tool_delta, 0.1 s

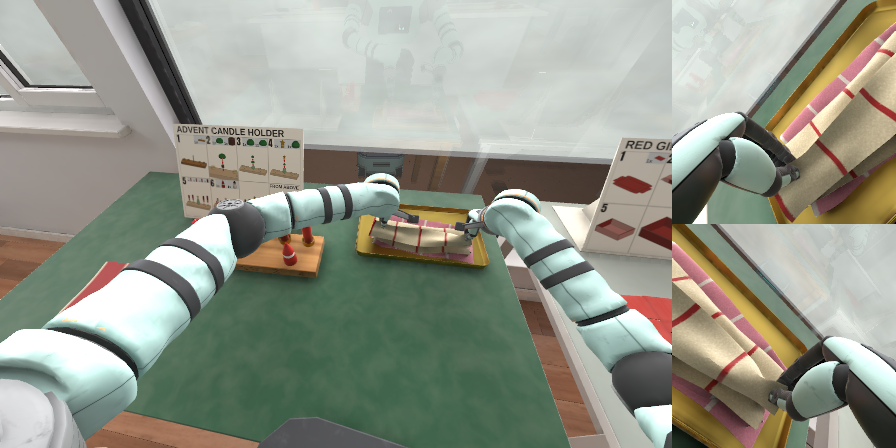R 328 515 430, 0 100 -2, 25 1 97, 0, tips 13 37 102, 14 48 105, 3 47 104. L 114 515 485, -1 100 -3, -25 -3 -97, 0, tips 12 -36 103, 16 -48 105, 4 -46 104. Base. Head 15 38. Camera 587, -3 72 69, 100 4 0

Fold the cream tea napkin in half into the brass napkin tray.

R501494505504500500500t503520490i503484493m501495497 L500503505497500500500t503479489i500516492m500506497 E501500
